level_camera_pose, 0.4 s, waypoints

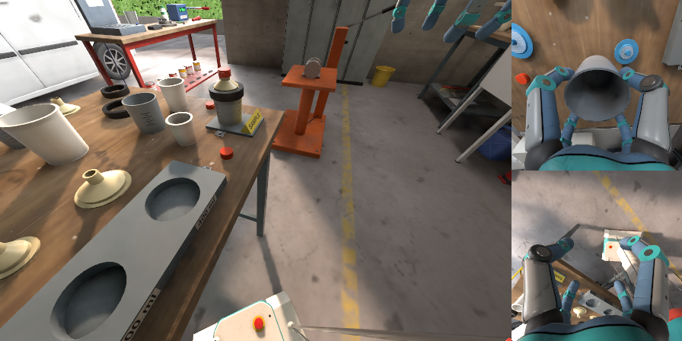R 260 31 312, -1 100 0, -36 0 -93, 86, tips 0 -50 123, 50 0 123, 0 50 123, -50 0 123. L -464 120 -66, 1 100 0, 93 -1 36, 83, tips 0 50 124, 48 0 123, 0 -47 123, -48 0 123. Base. Head -21 46. Camera 254, 0 72 69, 100 0 0
R565508328499600500464500407086t500500500i500500500m500500500r500500500 L384530233501600500593499536083t500500500i500500500m500500500r500500500 B500500500 E500500

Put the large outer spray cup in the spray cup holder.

R565508328499600500464500407087i501500500m500501500r499500500 L402524255500600500593500536069t500495500i484500498m500515498r516500498
